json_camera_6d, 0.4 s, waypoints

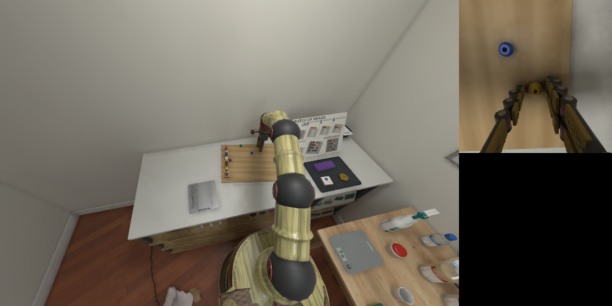R 238 -43 1188, -1 62 78, -4 -78 62, 36. Base. Head -11 51. Camera 1746, 0 -63 -78
{"arm": {"position": [0.238, -0.043, 1.188], "rotation": [-0.999, 0.024, -0.027, -0.036, -0.781, 0.624], "gripper": 0.036}, "base": [0.000, 0.000, 0.000], "head": [-0.191, 0.882]}

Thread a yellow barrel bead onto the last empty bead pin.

{"arm": {"position": [0.238, -0.043, 1.188], "rotation": [-0.999, 0.025, -0.026, -0.036, -0.782, 0.623], "gripper": 0.016}, "base": [0.000, 0.000, 0.000], "head": [-0.190, 0.882]}
